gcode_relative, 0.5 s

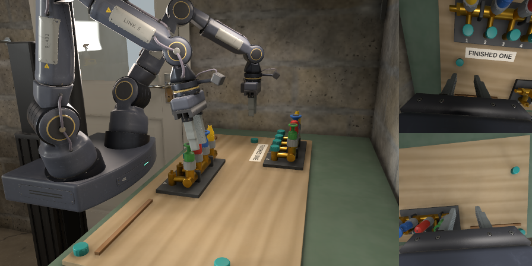R 433 -131 188, 20 0 -98, 1 -100 0, 46. L 461 430 144, 0 0 -100, 1 -100 0, 40. Base. Camera 715 -909 447, -32 91 -27, 94 33 -3

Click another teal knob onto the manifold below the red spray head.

T1 G91 G1 X53.0 Y-97.3 Z-38.4
